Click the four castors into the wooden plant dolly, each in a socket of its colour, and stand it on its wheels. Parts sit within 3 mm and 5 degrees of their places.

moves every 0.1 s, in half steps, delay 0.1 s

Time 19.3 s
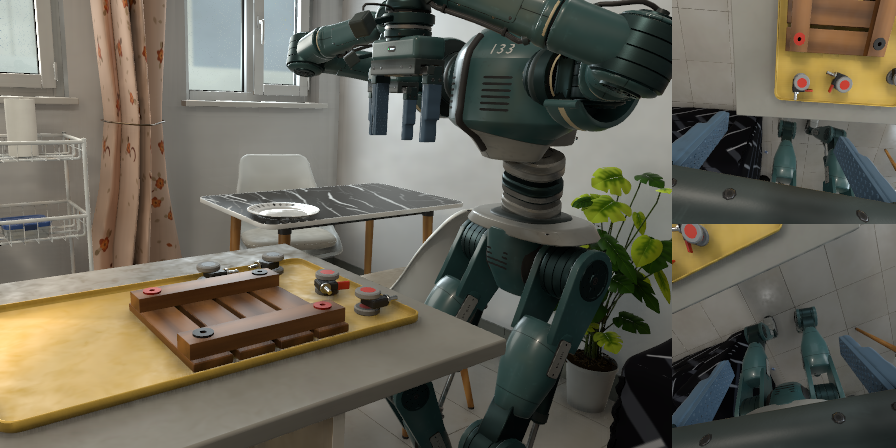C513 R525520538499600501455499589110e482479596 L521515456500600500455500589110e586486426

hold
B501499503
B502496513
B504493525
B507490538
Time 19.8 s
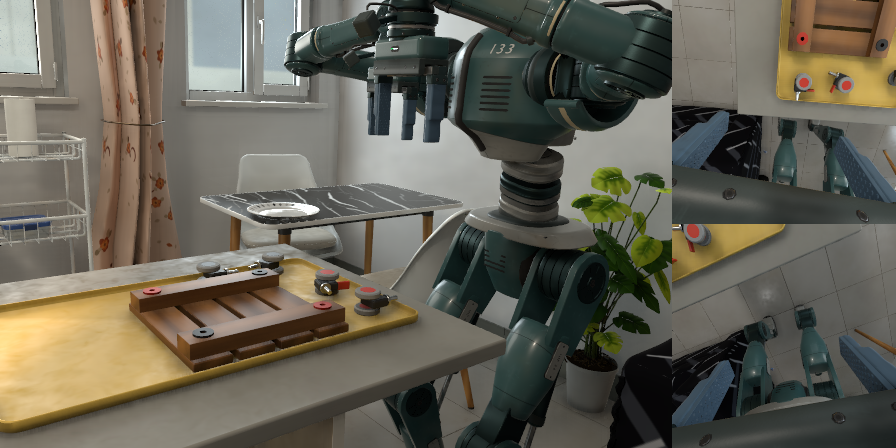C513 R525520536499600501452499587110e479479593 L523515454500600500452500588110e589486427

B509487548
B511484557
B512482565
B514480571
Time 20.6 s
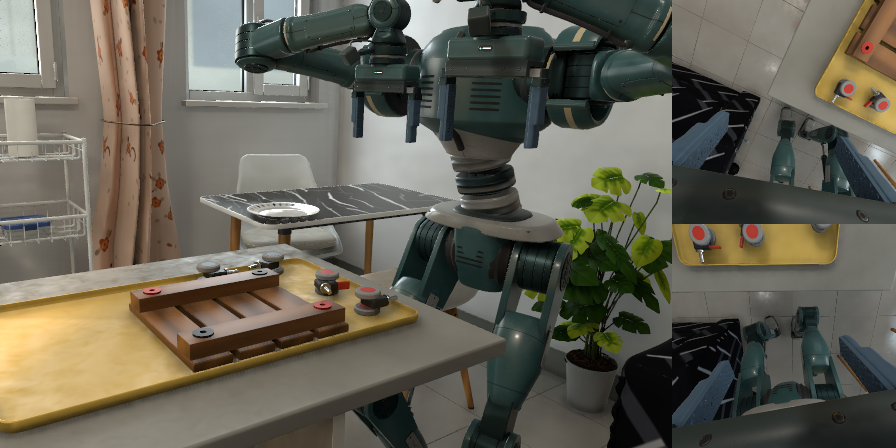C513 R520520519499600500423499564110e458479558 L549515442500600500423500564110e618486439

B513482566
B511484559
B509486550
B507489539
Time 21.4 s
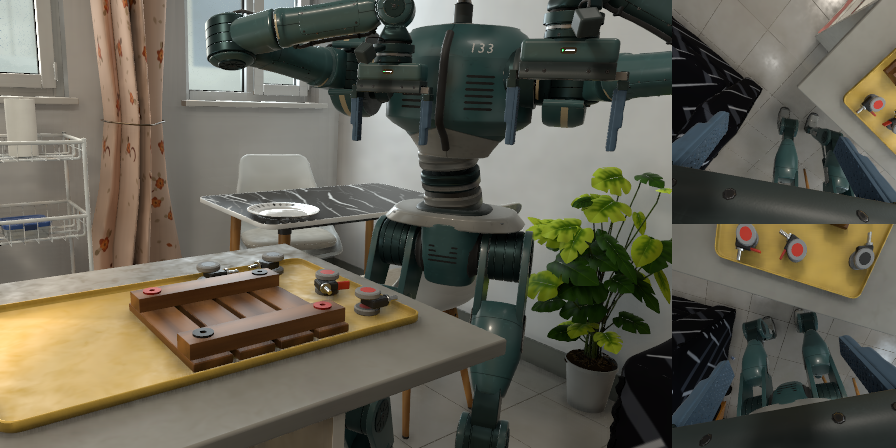C513 R522520505499600500409499541110e451479523 L570515439500600500409500541110e639486456

hold
hold
hold
R496516482501502498460
R489532463503504497460
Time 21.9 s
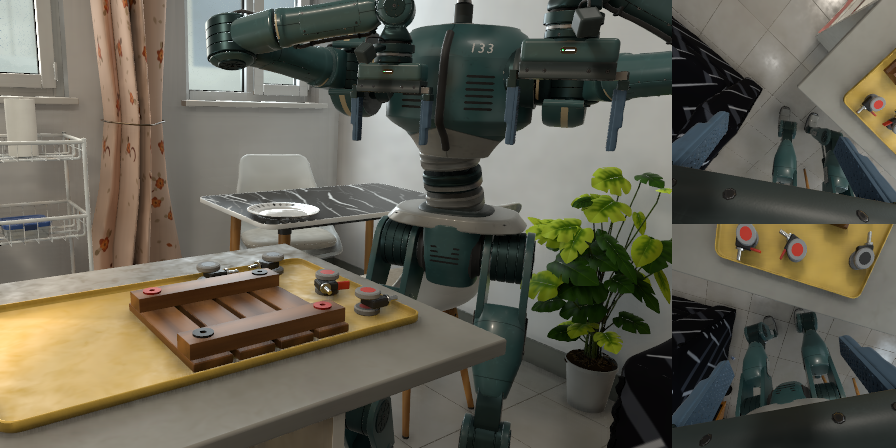C513 R522520505499600500409499541110e451480523 L570515439500600500409500541110e639486456

R485548444508512490460
R484558434514520484460
R485564430520526479462
R485566430523528476500
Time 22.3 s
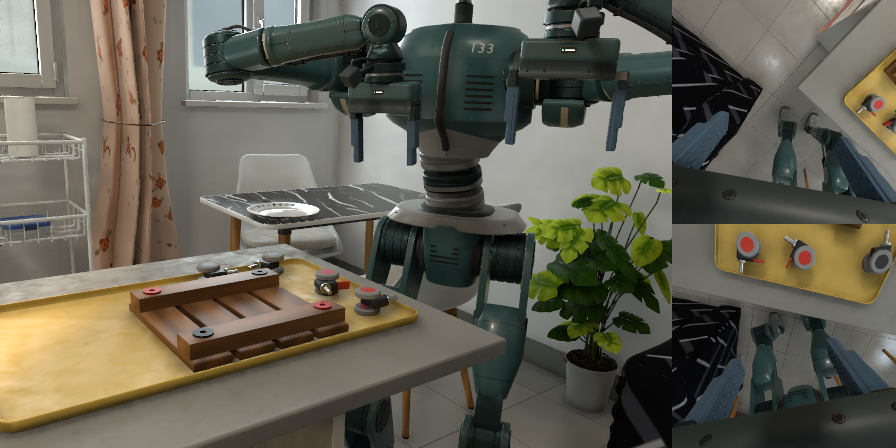C513 R519530494507600506413503549081e449488524 L570515439500600500409500541110e639486456

R485566430525530475500
R486564432526530477500
R486566432528530478500
R488568435528526480500
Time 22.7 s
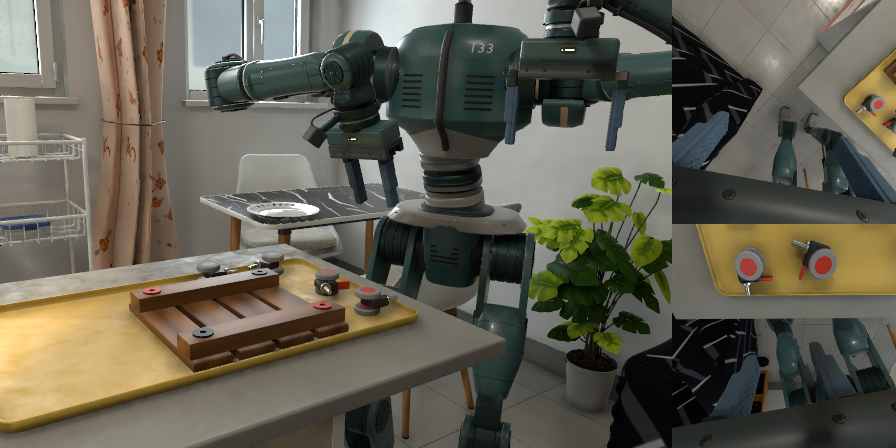C513 R515545477530592524429505570052e453502522 L569515439500600500409500541110e639486456

R488572439524520485500
R490574446516514490500
R492568461508508496500
R495554477
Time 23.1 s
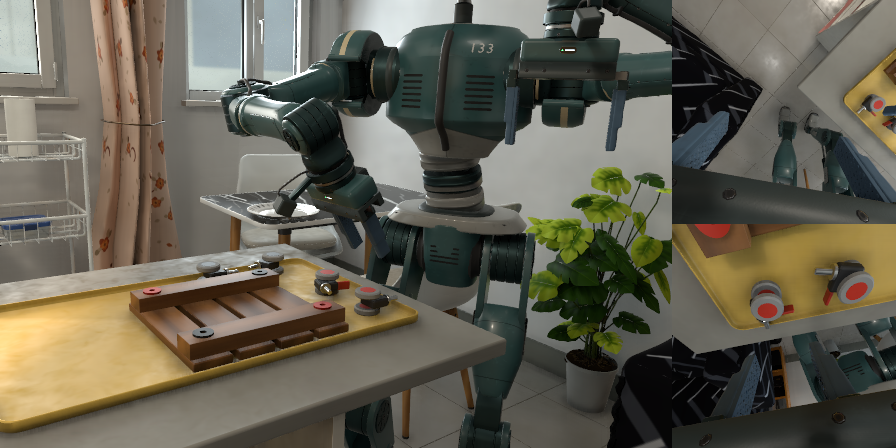C513 R513559466543584533439500580052e461509517 L570515439500600500409500541110e639486456

R497530489
hold
hold
hold
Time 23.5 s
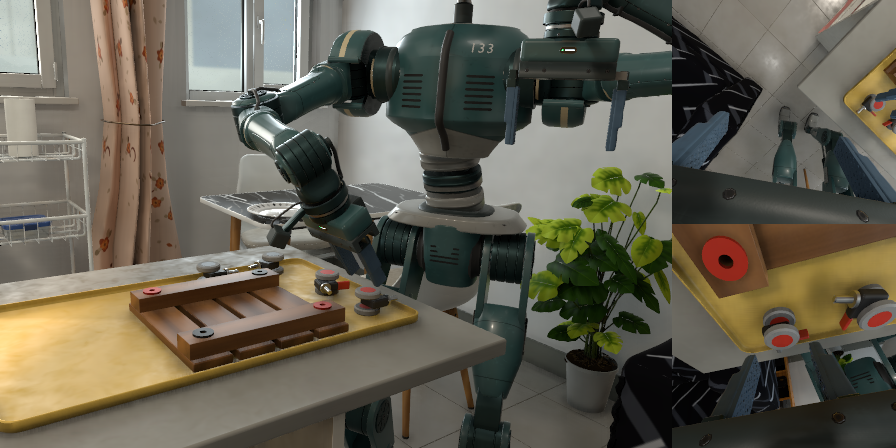C513 R512567462544584533440500580052e465512515 L570515439500600500409500541110e639486456

R506514502
R511530504
R513544506
R509550505
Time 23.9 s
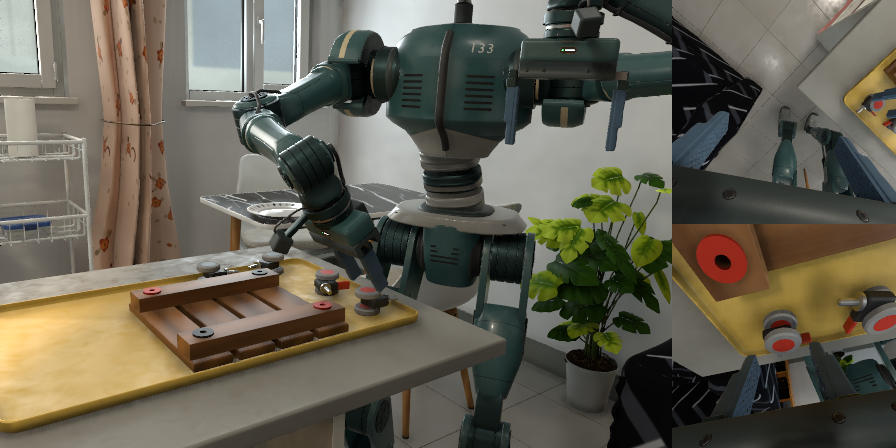C513 R513570463544584533440500580052e465514515 L570515439500600500409500541110e639486456

R506544502
R504532501
R502516501
hold
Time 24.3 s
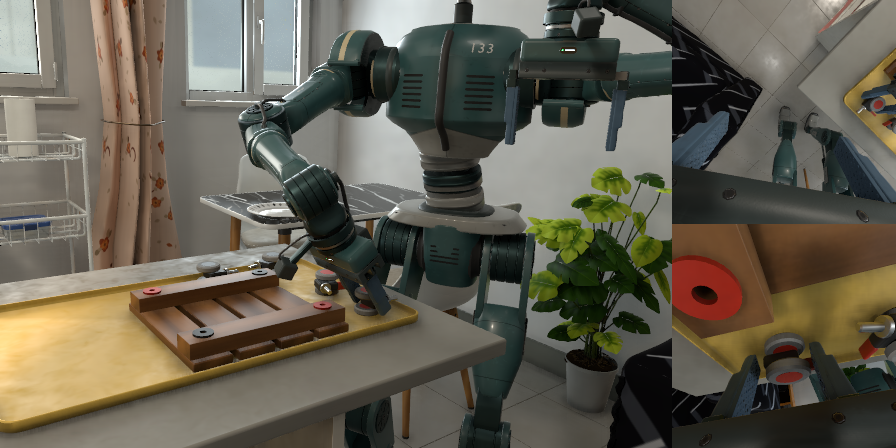C513 R515579463544584533440500580052e468518515 L570515439500600500409500541110e639486456

hold
R500500500500500500476
hold
hold
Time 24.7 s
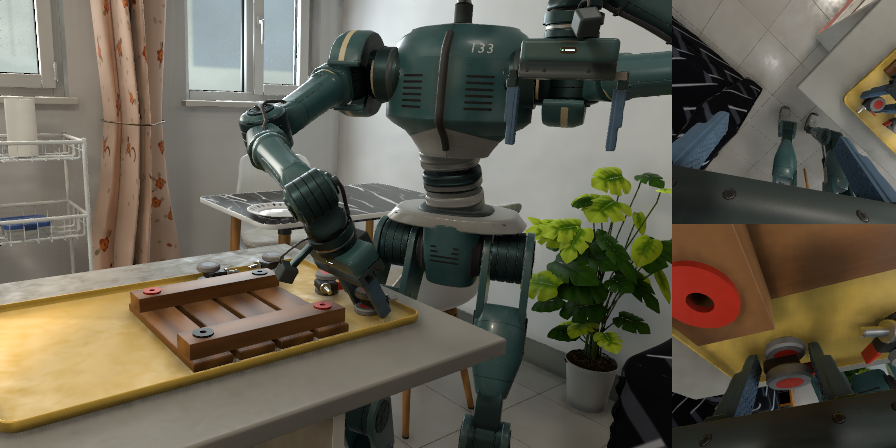C513 R515580464544584533440500580042e468518515 L570515439500600500409500541110e639486456

hold
hold
hold
R497472497494498506500
R492446493484498516500
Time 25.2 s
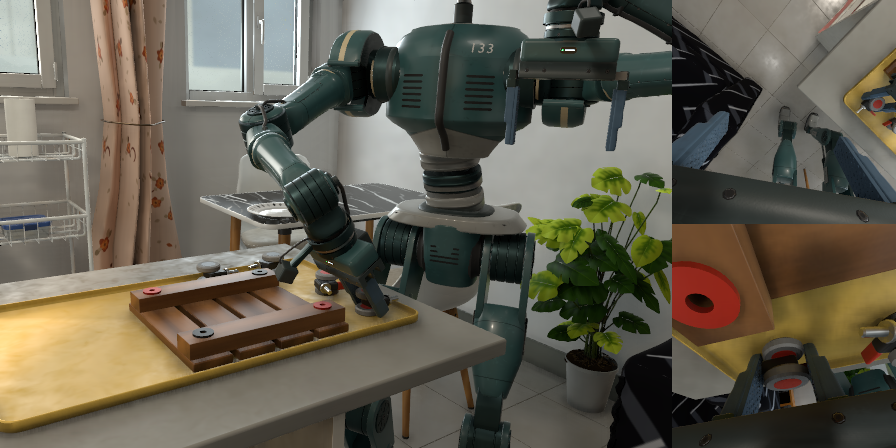C513 R515579464543584532440500580041e468518515 L570515439500600500409500541110e639486456

R484438486467500537500
R475444479449500559500
R469446473441498569500
R465448472441496569500
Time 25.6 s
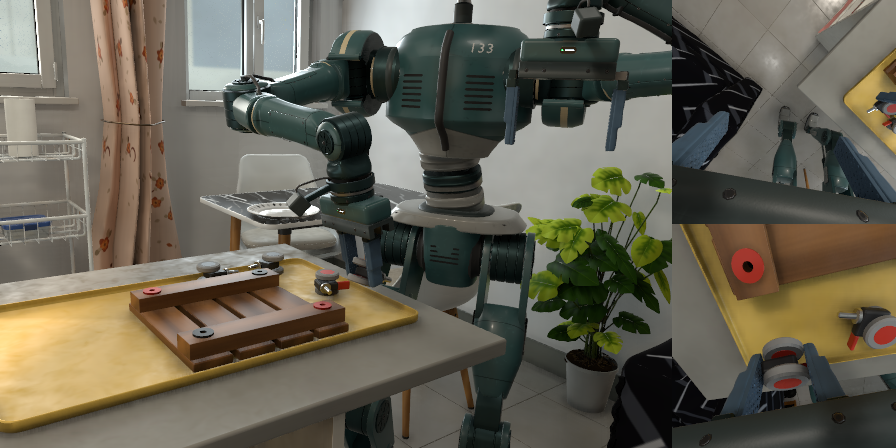C513 R509565459504600499439503579041e459502516 L570515439500600500409500541110e639486456

R460450468443498572500
R455454464443498572500
R448464460442498574500
R445478457445500570500
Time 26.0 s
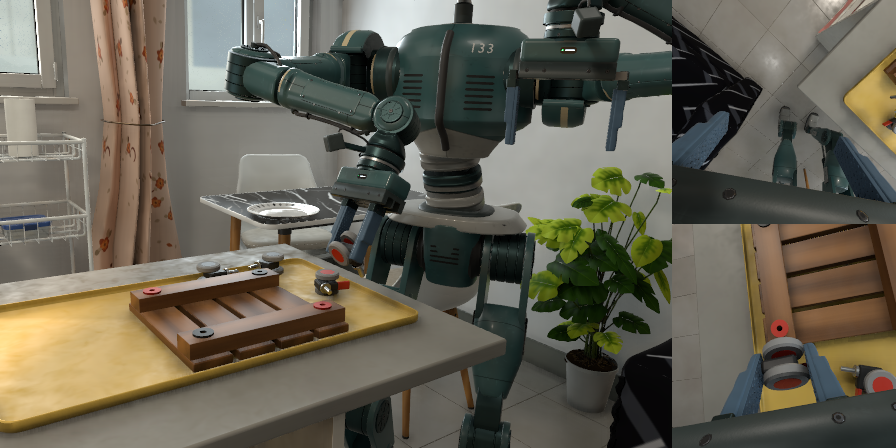C513 R499556452454578458435503576041e463491512 L570515439500600500409500541110e639486456

R457508465461500548500
R471534478479500527500
R486530491
R496512499
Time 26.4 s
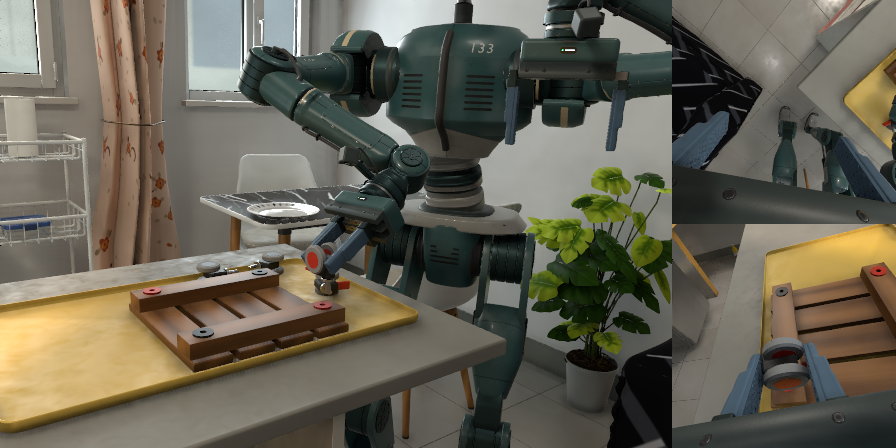C513 R493559446437555445435502576041e469494509 L569515439500600500409500541110e639486456

R500502500500500500500
hold
hold
R496504499
R494506498499500502500
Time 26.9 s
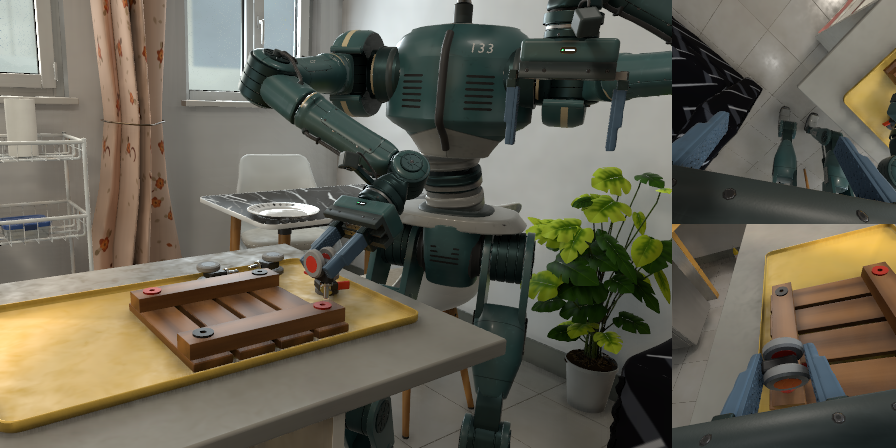C513 R492560446437555444434502575041e469495508 L570515439500600500409500541110e639486456

R492508499
R496510499
R498510499
R500512500
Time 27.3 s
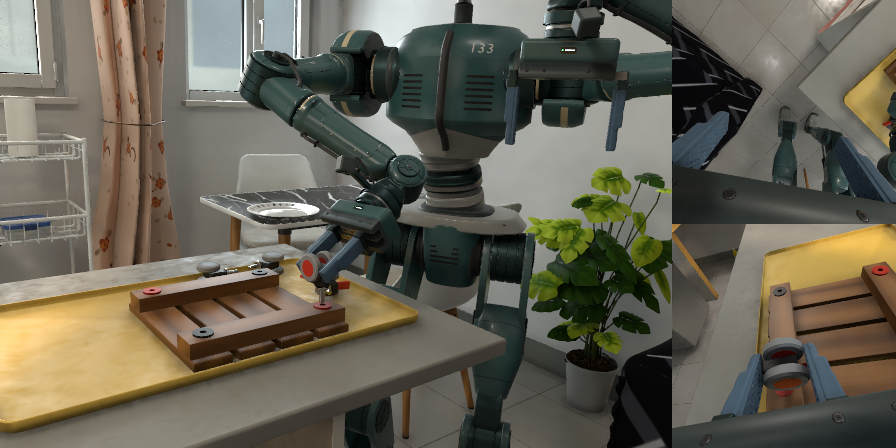C513 R491562446437554444434502576041e469496509 L570515439500600500409500541110e639486456

R500512500
R500512500
R500510500
R500512500
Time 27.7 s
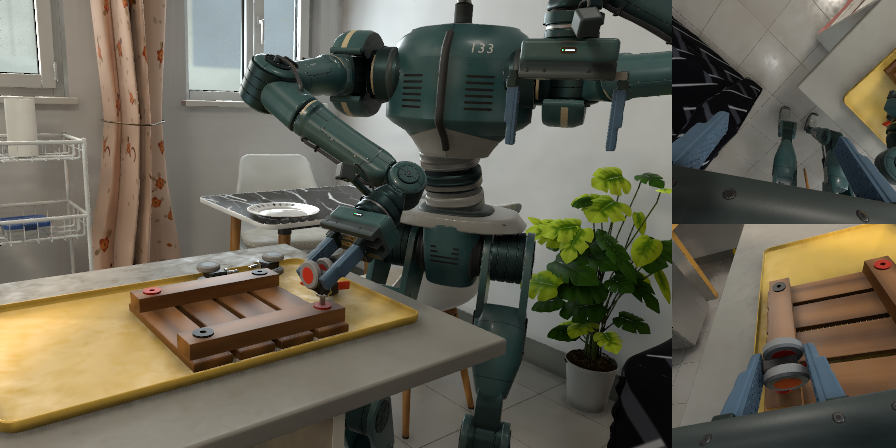C513 R491564446437554444434502576041e470497508 L570515439500600500409500541110e639486456

R500512500
R500512500
R500510500
R500510500
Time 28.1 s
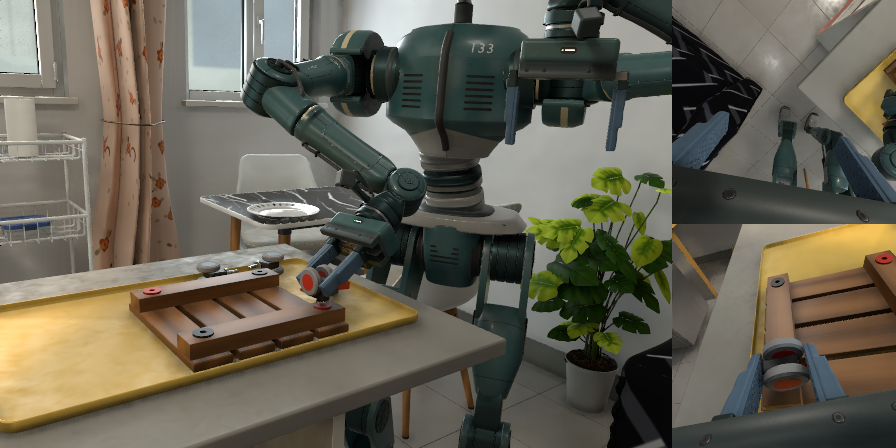C513 R491567446437554444434501576041e470499508 L570515439500600500409500541110e639486456

R500516500
R499520502500500500500
R499524502
R498528499
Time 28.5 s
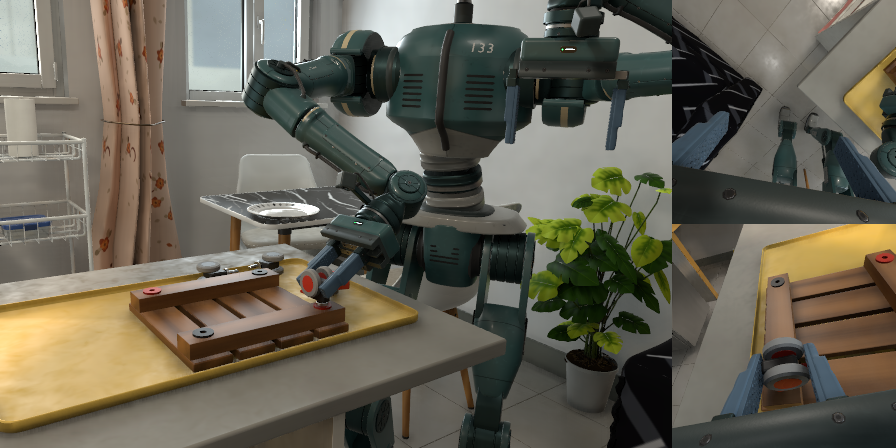C513 R491567446436553444435502576041e471500508 L570514439500600500409500541110e639486456

R499532502
R498502499503500499500
hold
R500502500
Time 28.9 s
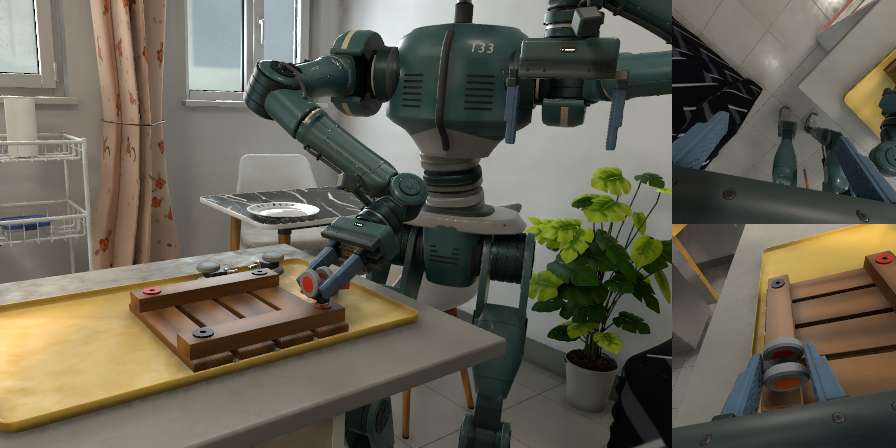C513 R491567446436552443435502576041e471500508 L570515439500600500409500541110e639486456

hold
hold
hold
R499498502503498497500
R499494502
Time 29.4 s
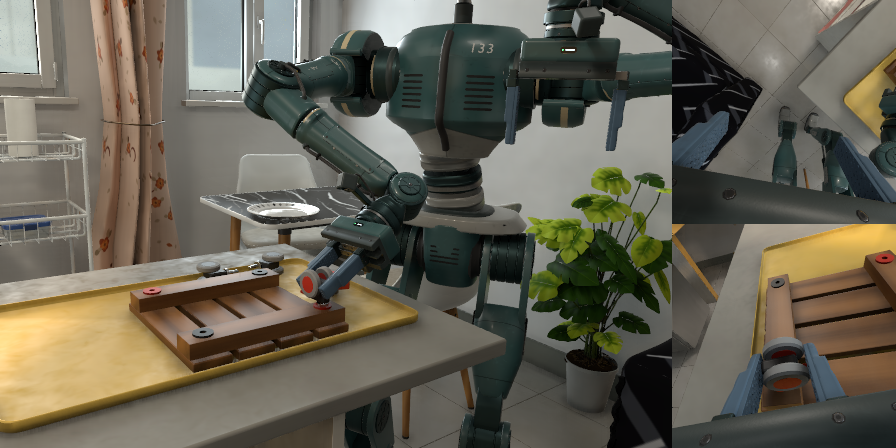C513 R491567446436552443435502576041e471500508 L570515439500600500409500541110e639486456

R500492500503500499500
hold
hold
R500498500
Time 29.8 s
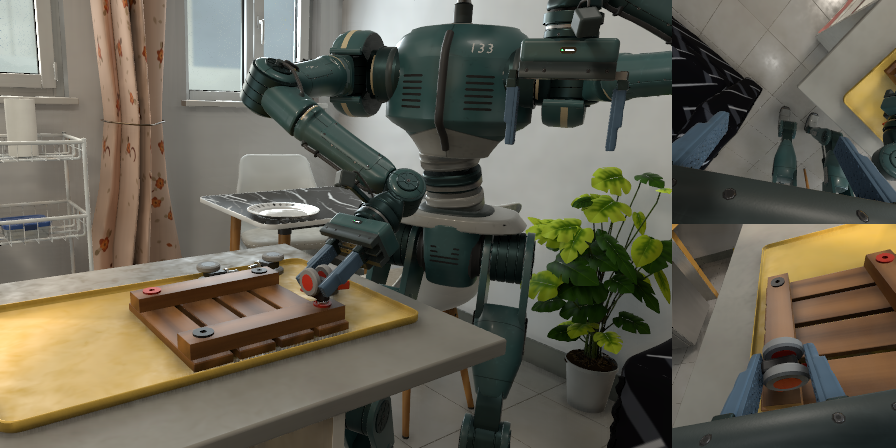C513 R491566446437554444434502575041e470499508 L569515439500600500409500541110e639486456

hold
R500500500
R500504500500500500511
hold
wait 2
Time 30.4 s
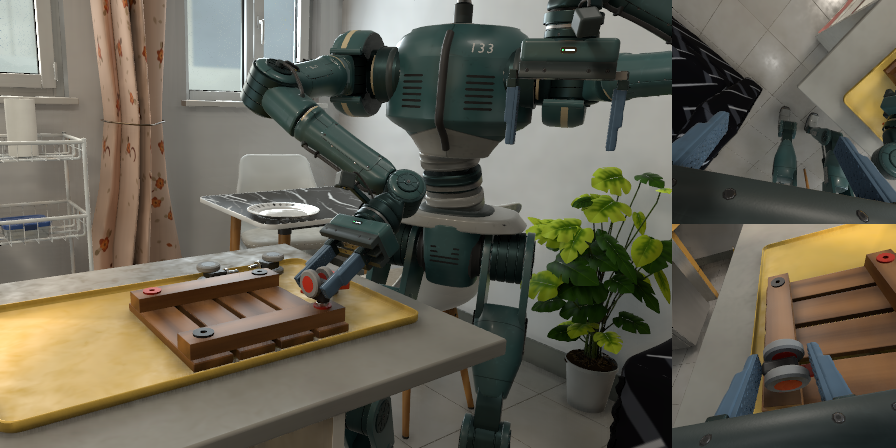C513 R491567446437553444434502575051e470499508 L570515439500600500409500541110e639486456

R501498503
R504476506
R506452513
R508430526493504489500
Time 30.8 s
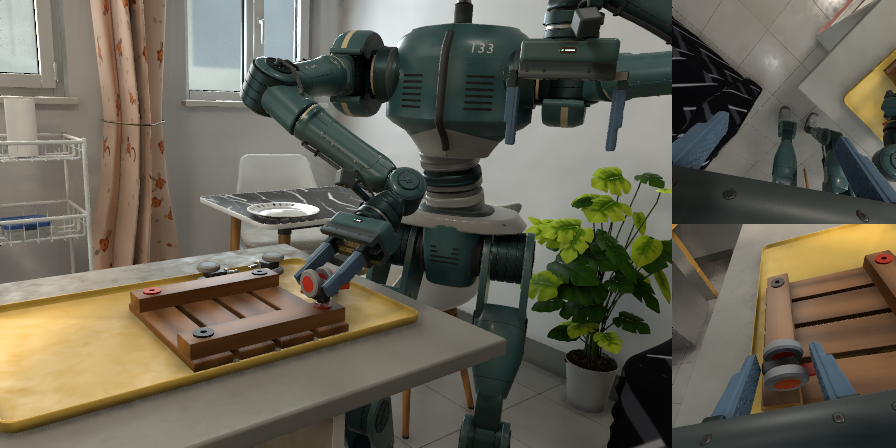C513 R492565446437554444434502575052e470498508 L570515439500600500409500541110e639486456

R508422539487510475500
R507434542477520455500
R507454542469528439500
R505472542468534431500
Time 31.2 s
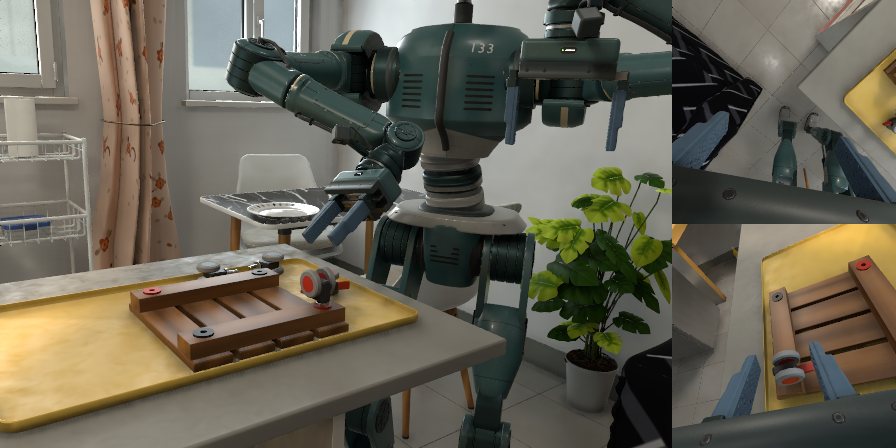C513 R494549454444559442442522579052e461490514 L570515439500600500409500541110e639486456

R503482541473536428500
R503488543477538429500
R504494546480540428500
R503504547484542427500
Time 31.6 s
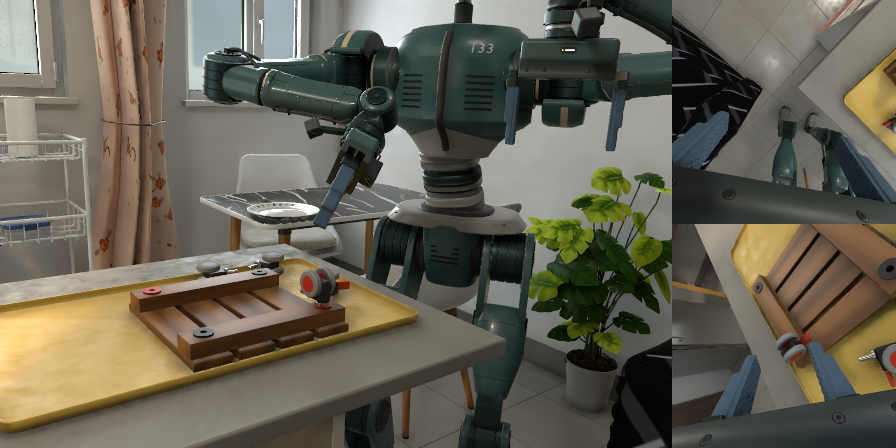C513 R495544465467573441495561579052e444498530 L570515439500600500409500541110e639486456

R502510545490544429500
R503518543494546429500
R503526541498546430500
R502532539502546431500
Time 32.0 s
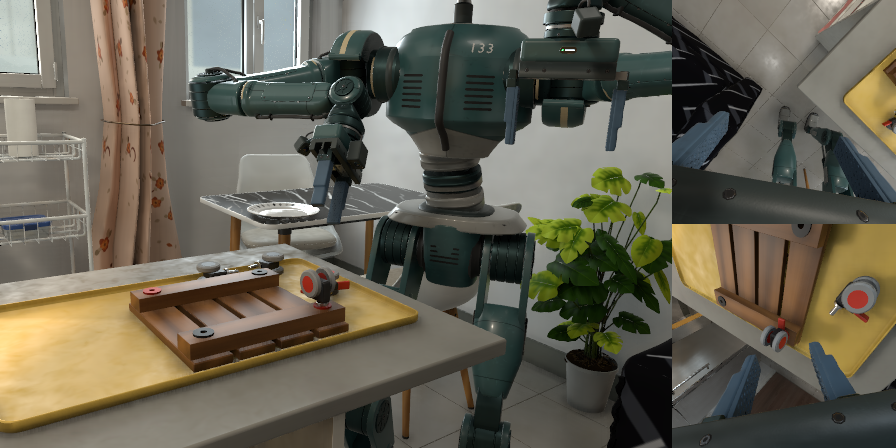C513 R496546473487581442546557568052e438505543 L570515439500600500409500541110e639486456

R503538537508548431500
R502554532511546434500
R501566528513542441500
R500566519510528463500
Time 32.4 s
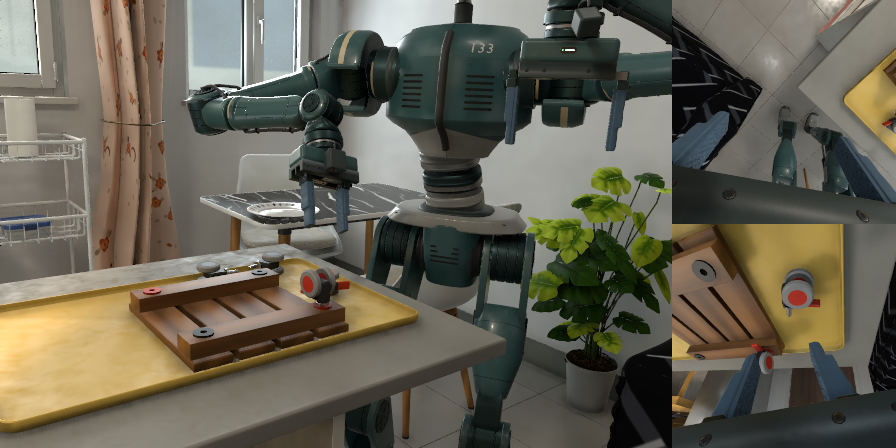C513 R497557482512584448590512541052e434514563 L570515439500600500409500541110e639486456

R501558511505512485500
R501534503e500506506
hold
R500500500
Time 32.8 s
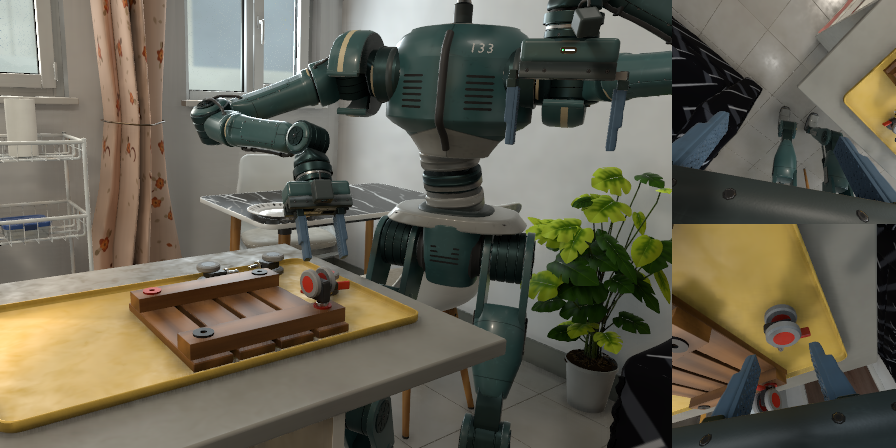C513 R497567484518584449594500533052e435516565 L570515439500600500409500541110e639486456

hold
R500502500
R501516496
R504530495498498499500
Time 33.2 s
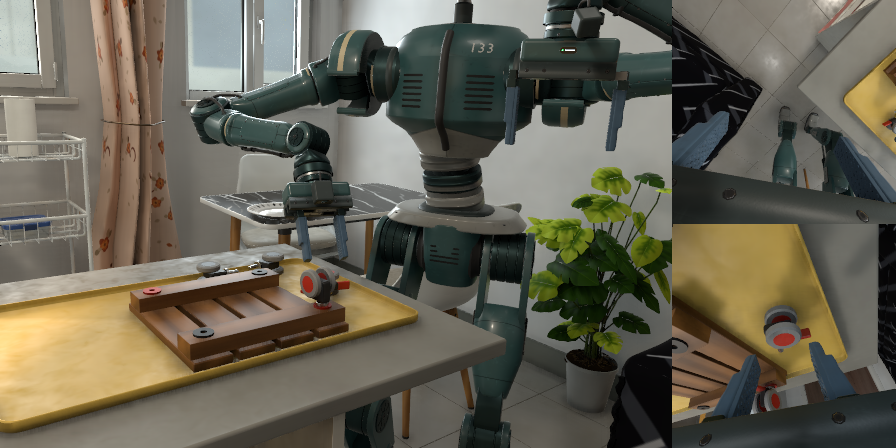C513 R497568484518584449594500533052e435516565 L570515439500600500409500541110e639486456

R504544495
R504550495500498500500
R503542497500498500500
R501530498
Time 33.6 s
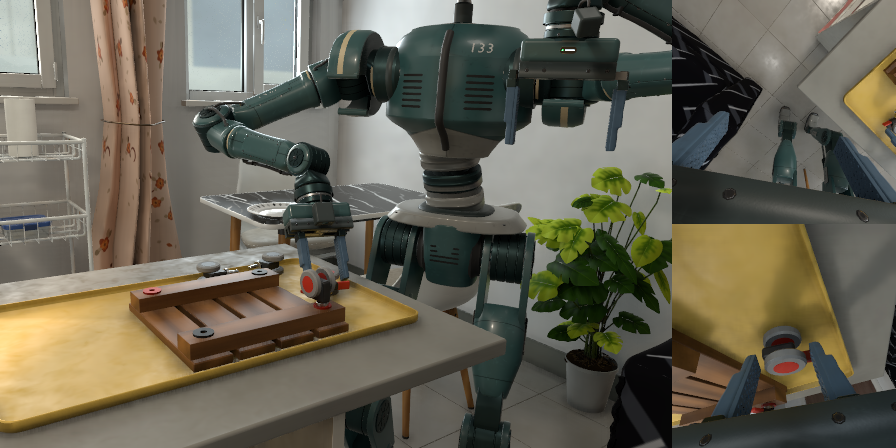C513 R498577483519584449594500534052e436520565 L570515439500600500409500541110e639486456

R500516500
hold
hold
R500500500500500500476
hold
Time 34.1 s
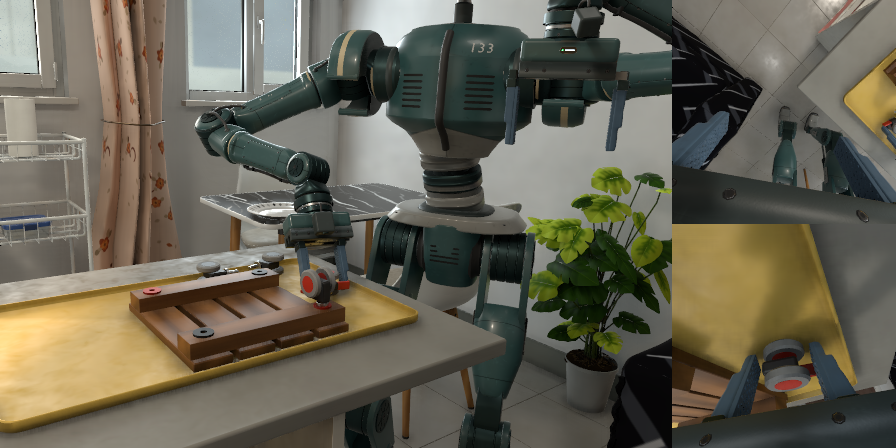C513 R498580483519584449594500535052e437522565 L570515439500600500409500541110e639486456

hold
hold
hold
hold
R492472497
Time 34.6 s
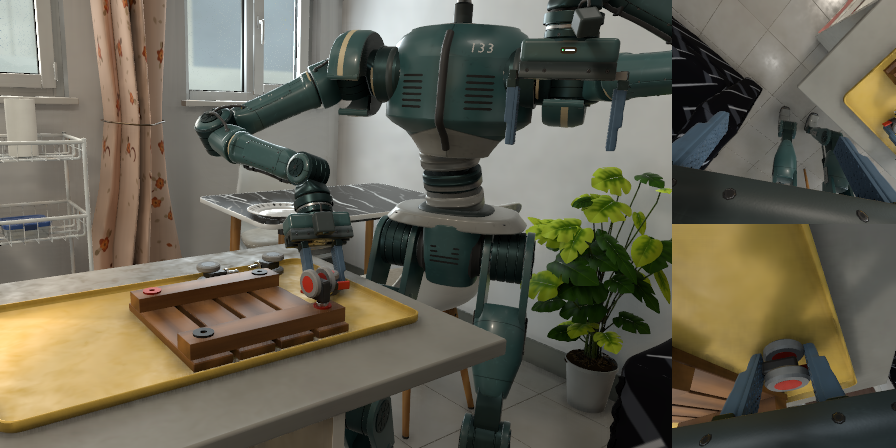C513 R498580483519584449594500535041e437522565 L570515439500600500409500541110e639486456

R484442492499498504500
R459428482496486524500
R435426472494472544500
R426440469496462562500e489450471
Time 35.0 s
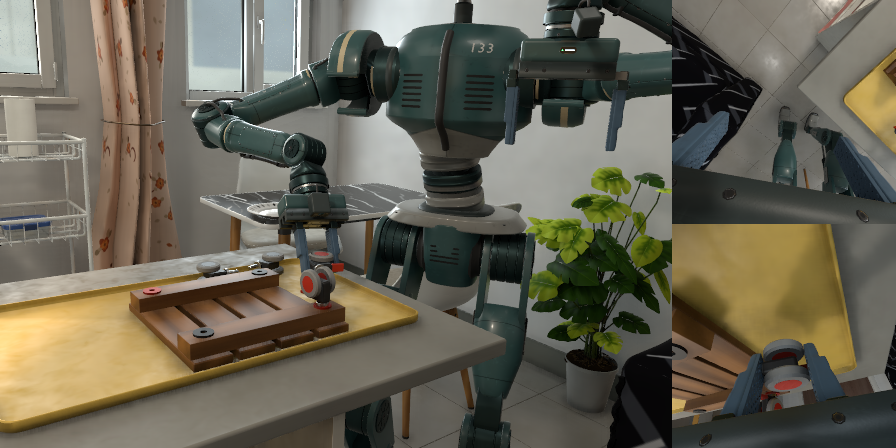C513 R493570481515584448592508539041e435517565 L570515439500600500409500541110e639486456

R426458469499456573500e492456466
R426468469503452579500
R425474471510452579500
R425478473518454580500
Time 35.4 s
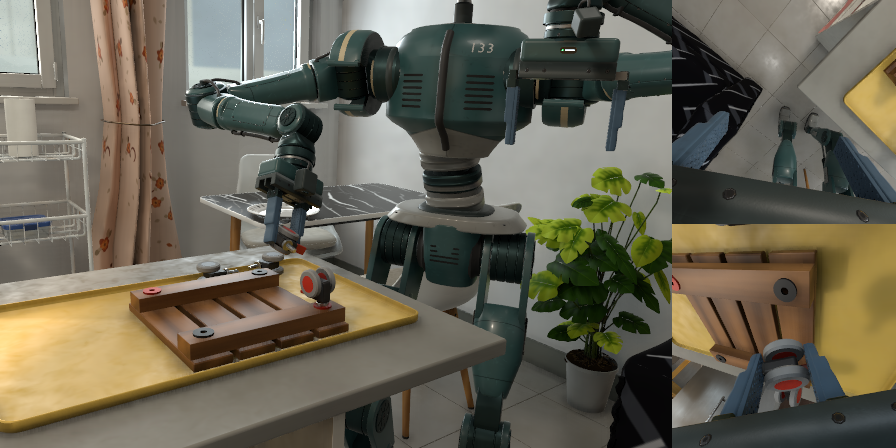C513 R477559474487584448559549564041e433507558 L570515439500600500409500541110e639486456

R425480473523456577500
R423484471529458577500
R423486471536460575500
R423488472541464573500e516468453
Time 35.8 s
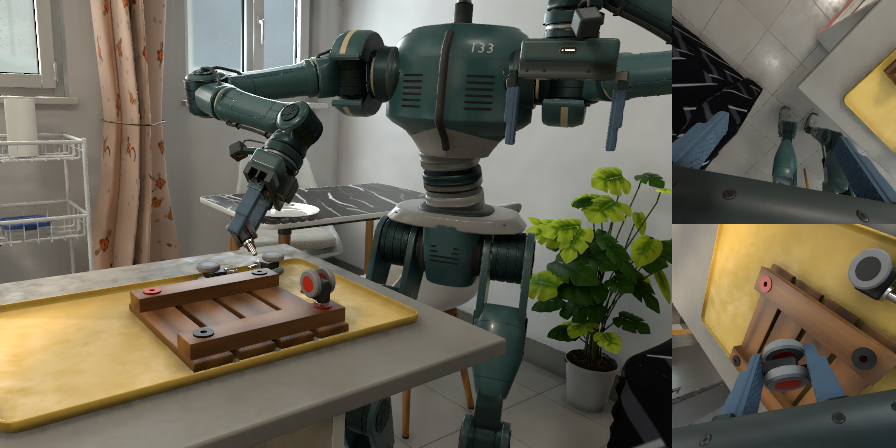C513 R458555467452574453494551586041e435500547 L570515439500600500409500541110e639486456

R421492472546466572500e518468453
R412502467543472561500
R407512463537480548500
R422526468522490528500
